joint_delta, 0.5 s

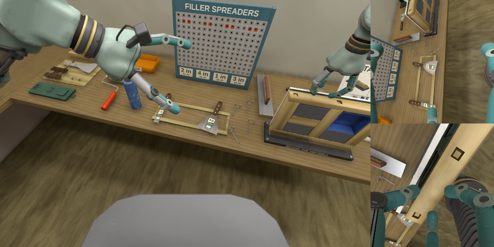R joints 86 53 -75 65 125 -122 -111, 568 -470 284, 2 -1 -100, -96 27 -2, 43, tips 0 -29 146, 25 15 147, -27 16 146. L joints 78 41 -48 128 -113 90 -111, 424 39 440, 22 -71 -67, -97 -20 -10, 142, tips 0 82 147, 71 -41 147, -71 -41 147. Torso joints 462. Base. Head 0 51. Camera 103 -1 691, 62 0 -79, 0 -100 0

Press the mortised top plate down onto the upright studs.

R498440484524506509580483t500508500i491495500m507495500 L500500500501500500501500 B500500500
